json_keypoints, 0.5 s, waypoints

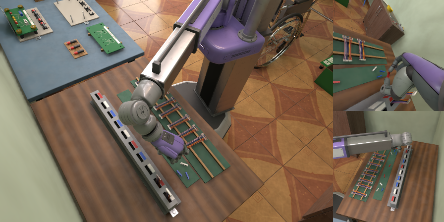R 512 533 893, 3 15 -99, -80 59 6, 3, tips 18 30 104, 19 65 105, 7 32 70, -8 29 64, -17 31 57. Base. Camera 707 788 1593, -30 -50 -81, -90 43 7
{"arm": {"points": [507.5, 514.9, 1011.6, 520.9, 526.0, 892.3, 502.3, 539.8, 893.7], "thumb": [17.8, 30.3, 104.4], "index": [18.7, 64.6, 105.3], "middle": [6.8, 32.5, 70.4], "ring": [-7.7, 28.7, 64.3], "little": [-16.8, 30.8, 57.0]}, "base": [0.0, 0.0, 0.000]}

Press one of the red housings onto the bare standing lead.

{"arm": {"points": [521.2, 537.1, 1041.3, 549.2, 552.8, 925.2, 538.7, 569.7, 926.7], "thumb": [17.8, 36.7, 101.5], "index": [18.7, 58.6, 102.3], "middle": [6.8, 32.5, 70.3], "ring": [-8.5, 29.4, 62.6], "little": [-16.1, 30.8, 58.1]}, "base": [0.1, 0.0, 0.000]}
